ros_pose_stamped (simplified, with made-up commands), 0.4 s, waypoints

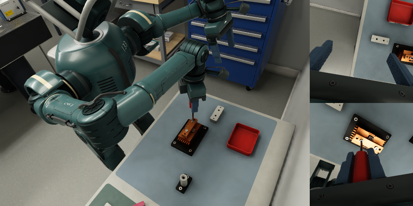R 390 59 162, 0 -2 -100, 67 -74 1, 24. L 397 274 244, 32 0 -95, 1 -100 0, 102. Base. Camera 622 -361 704, -48 49 -73, 80 58 -13
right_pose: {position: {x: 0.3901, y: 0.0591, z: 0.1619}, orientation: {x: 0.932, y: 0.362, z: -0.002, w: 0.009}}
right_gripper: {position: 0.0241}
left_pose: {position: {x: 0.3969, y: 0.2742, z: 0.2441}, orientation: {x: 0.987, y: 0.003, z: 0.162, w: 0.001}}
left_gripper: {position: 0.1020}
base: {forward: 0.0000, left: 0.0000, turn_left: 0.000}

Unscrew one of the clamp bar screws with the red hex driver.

right_pose: {position: {x: 0.3889, y: 0.0591, z: 0.1610}, orientation: {x: 0.679, y: 0.734, z: -0.005, w: 0.006}}
right_gripper: {position: 0.0000}
left_pose: {position: {x: 0.3970, y: 0.2741, z: 0.2441}, orientation: {x: 0.987, y: 0.003, z: 0.161, w: 0.001}}
